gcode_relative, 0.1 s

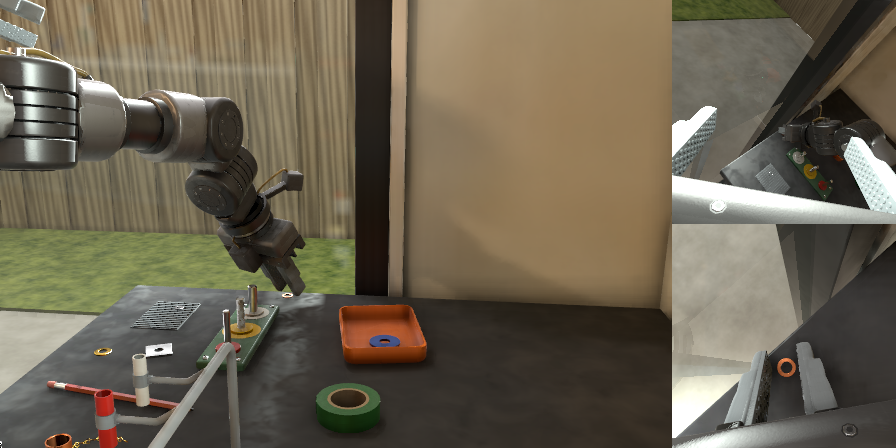R 785 2 19, 53 17 -83, 31 -95 0, 23. L 507 173 379, 89 -18 -43, -7 -97 25, 110. Camera 338 -810 350, 53 81 -25, 84 -55 -1

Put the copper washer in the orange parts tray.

T1 G91 G1 X-0.1 Y0.2 Z-1.6
